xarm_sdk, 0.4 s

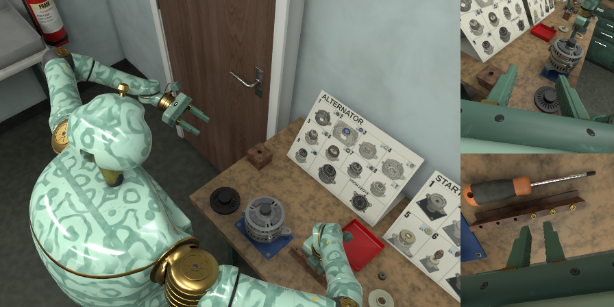R 412 -317 76, 1 -1 -100, 0 -100 1, 19. L 410 238 272, 35 -86 -37, -93 -37 -1, 54. Base. Camera -71 -521 1283, 38 47 -80, 76 -65 -3
right.set_servo_cartesian([412.1, -317.1, 75.9, 179.4, -0.3, 0.1])
right.set_gripper_position(143)
left.set_servo_cartesian([410.4, 238.2, 271.5, -178.4, -68.5, -69.7])
left.set_gripper_position(419)
base.move(0.0, 0.0, 0.0)

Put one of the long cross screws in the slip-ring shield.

right.set_servo_cartesian([425.0, -314.7, 56.1, 179.4, -0.4, 0.2])
left.set_servo_cartesian([410.4, 238.3, 271.4, -178.4, -68.5, -69.6])
